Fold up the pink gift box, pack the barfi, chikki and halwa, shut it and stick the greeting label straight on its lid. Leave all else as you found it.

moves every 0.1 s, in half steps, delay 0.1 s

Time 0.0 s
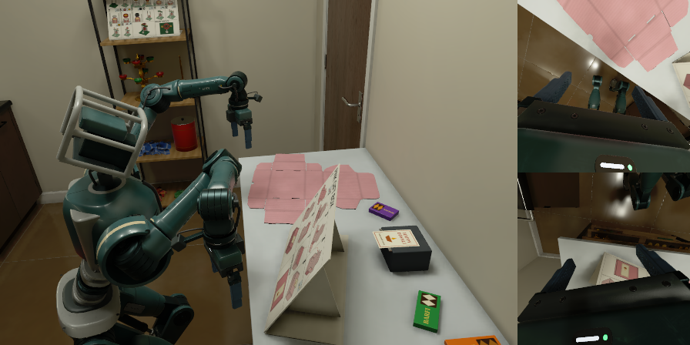C530 R473665408500600499456501590110e468629480 L475654573500600501543501410110e402612583

hold
R500496500 L500496500
R500482500e500482500 L500482500e500482500
R500466500e500464500 L500466500e500464500
R500454500e500456500 L500454500e500456500
R500448500e499454499 L500448500e501456496
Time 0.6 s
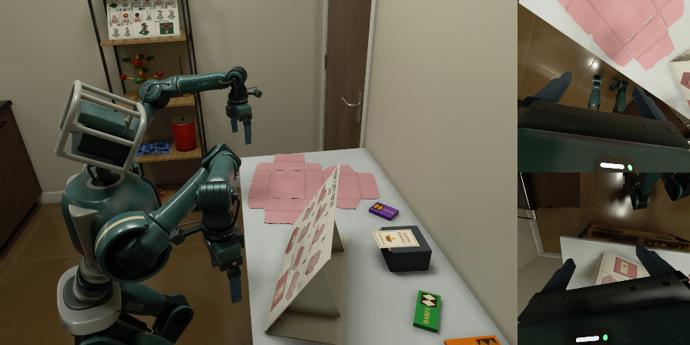C530 R473659408500600499456501590110e468625479 L475648573500600501543501410110e402609583

R500452500e499456499 L500452500e501458499
R500460500e500458500 L500458500e500460500
R500460500e500460500 L500460500e500460500
R500460500e500460500 L500462500e500460500
R500464500e501462501 L500464500e499460501
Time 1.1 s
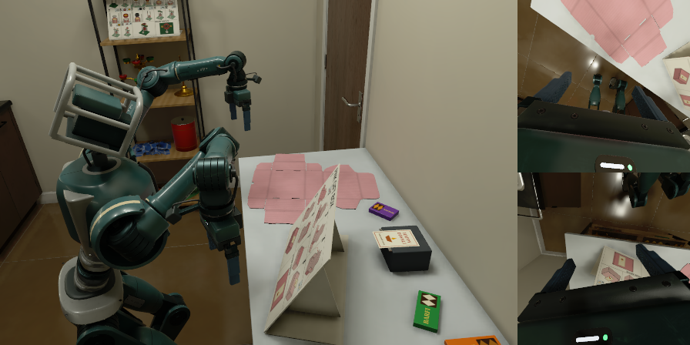C530 R473645408500600499456501590110e467611479 L475635573500600501543501410110e402595582

R500474500e503466503 L500474500e499462504
R500488500 L500488500
hold
hold
hold
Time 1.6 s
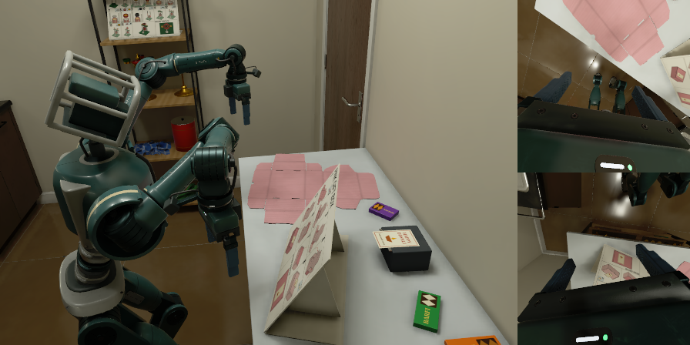C530 R473642408500600499456501590110e468607480 L475631573500600501543501410110e402590583

hold
hold
B501502499
B502504497
B503508495
B504511493
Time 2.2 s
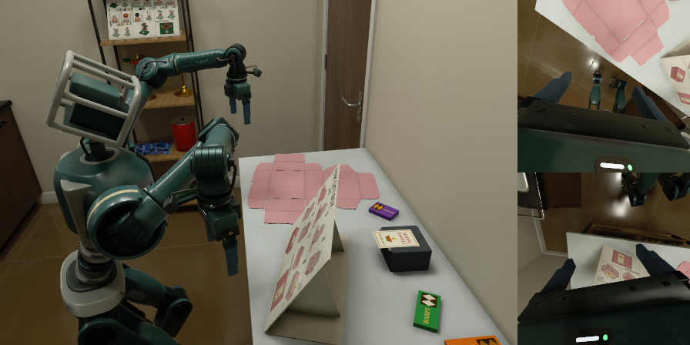C530 R472642409500600499457500590110e468606481 L476631574500600501542501409110e403590584

B505514491
B506517490
B507520488
B509523486
B510525484
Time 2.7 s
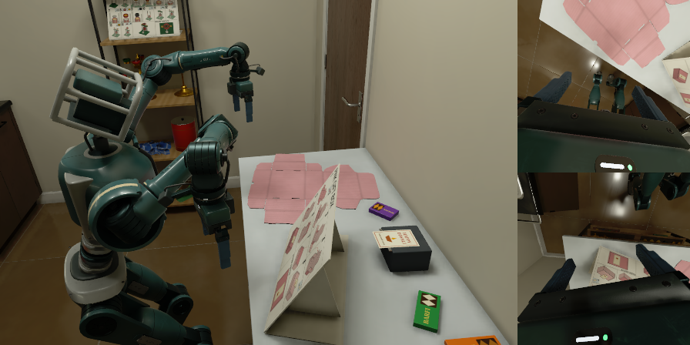C530 R468642415500600500461500592110e467606487 L478631580500600501538501407110e406590594

B510527483
B511529481
B512531480
B513534479
B514535478
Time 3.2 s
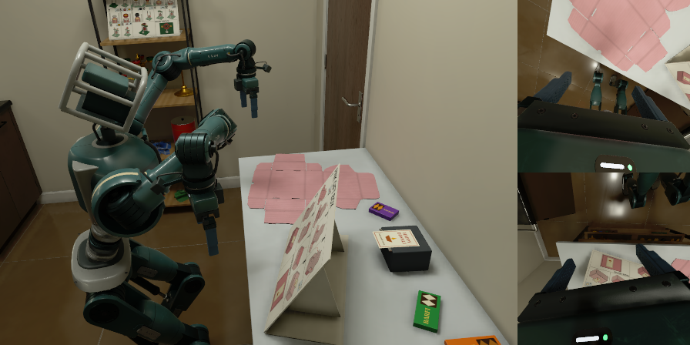C530 R462642426500600500468500595110e465606498 L484631590500600501531501405110e413590609

B514536477
B514537477
B514538476
B515539475
B515539476
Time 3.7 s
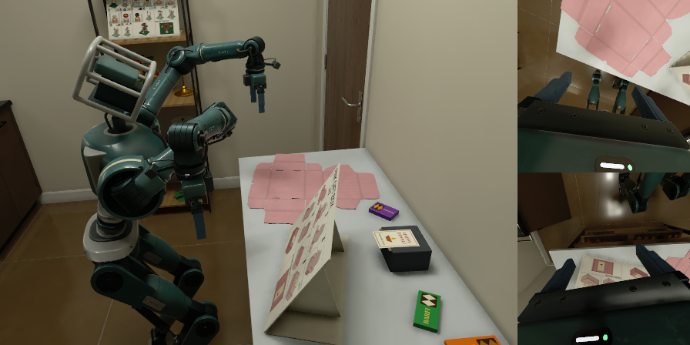C530 R455642441500600499476501597110e465606513 L492631602500600501522501403110e423590627

B515538476
B515538476
B515538476
B515537476
B514536477
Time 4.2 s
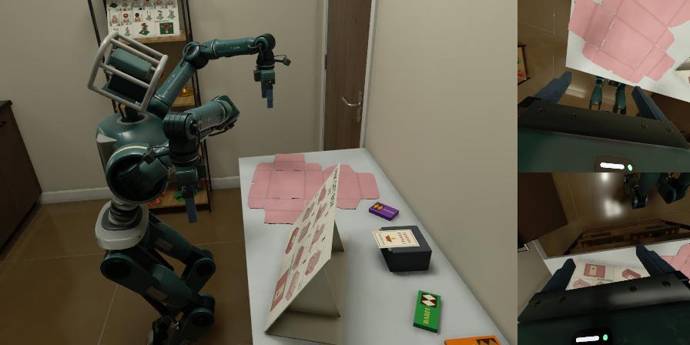C530 R449642457500600499485501599110e466606527 L501631613500600501513501401110e435590645

B513535478
B513534479
B513532480
B512530481
B510528483
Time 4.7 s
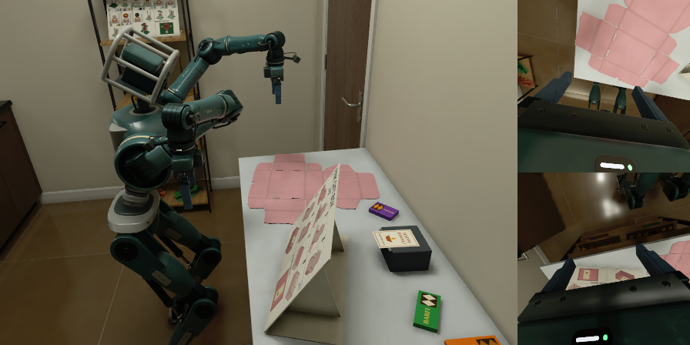C530 R446642471500600499493501600110e469606539 L510631623500600501505501400110e447590659

B509525484
B508522486
B508520487
B507517489
B505514491
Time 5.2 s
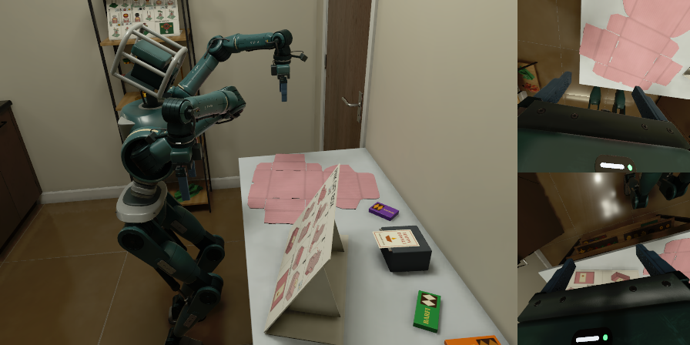C530 R444642480500600499499501600110e470606547 L516631628500600501500501400110e455590668

B504511493
B503508495
B502505497
hold
hold
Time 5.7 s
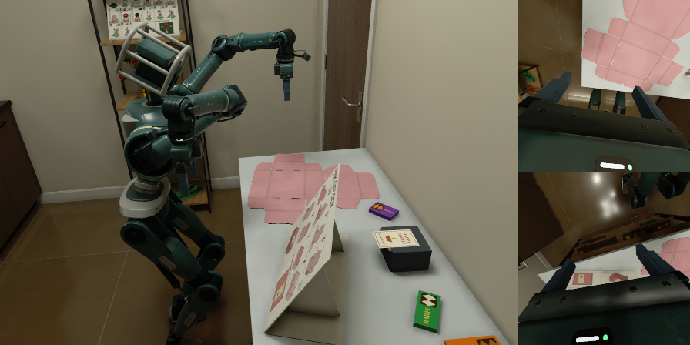C530 R444642483500600499500501600110e471606549 L519631630500600501498501400110e457590671

hold
hold
R499500499500502500500
R494498497499506499500
R493498496497510500500
R490498493496514499500
